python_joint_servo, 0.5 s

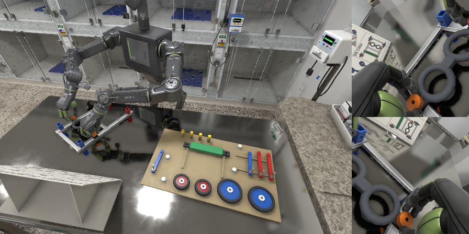R joints 70 33 -74 98 40 -74 58, 572 -101 45, 5 1 -100, 99 12 5, 19, tips 14 29 124, 24 63 125, 6 63 125, -10 41 58, -21 40 53. L joints 82 35 -89 90 61 -53 37, 585 90 44, 3 -1 -100, -89 45 -3, 19, tips 16 -29 124, 24 -64 125, 6 -63 125, -10 -40 59, -21 -39 54. Torso joints 439. Base. Camera 870 755 725, -61 -39 -69, -54 84 1
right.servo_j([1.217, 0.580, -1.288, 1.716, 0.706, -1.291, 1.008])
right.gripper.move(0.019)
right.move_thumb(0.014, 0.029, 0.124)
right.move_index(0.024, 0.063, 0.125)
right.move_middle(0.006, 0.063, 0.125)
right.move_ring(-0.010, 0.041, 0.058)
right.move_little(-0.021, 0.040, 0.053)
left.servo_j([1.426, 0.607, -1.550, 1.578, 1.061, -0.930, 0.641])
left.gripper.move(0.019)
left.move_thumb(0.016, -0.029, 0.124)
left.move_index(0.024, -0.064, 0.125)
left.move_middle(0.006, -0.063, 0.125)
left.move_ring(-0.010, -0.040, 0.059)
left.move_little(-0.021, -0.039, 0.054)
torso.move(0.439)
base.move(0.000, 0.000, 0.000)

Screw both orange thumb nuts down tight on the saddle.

right.servo_j([1.201, 0.324, -1.253, 1.554, 0.503, -1.825, 1.605])
right.gripper.move(0.005)
right.move_thumb(0.018, 0.044, 0.120)
right.move_index(0.022, 0.054, 0.122)
right.move_middle(0.006, 0.056, 0.122)
right.move_ring(-0.011, 0.043, 0.056)
right.move_little(-0.021, 0.041, 0.052)
left.servo_j([1.360, 0.545, -1.397, 1.233, 1.780, -0.990, -0.657])
left.gripper.move(0.004)
left.move_thumb(0.016, -0.045, 0.119)
left.move_index(0.023, -0.054, 0.122)
left.move_middle(0.006, -0.056, 0.122)
left.move_ring(-0.010, -0.041, 0.058)
left.move_little(-0.021, -0.040, 0.052)
